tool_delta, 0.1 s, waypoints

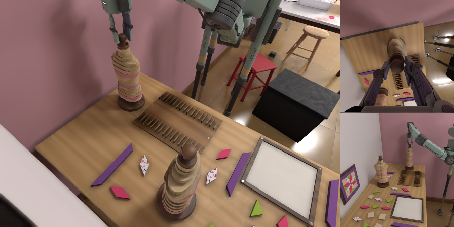R -162 349 673, 0 100 0, 73 0 69, 38. Base. Camera 695, 4 76 65, 100 -6 0

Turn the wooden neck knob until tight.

R500500500500500501480 B500500500
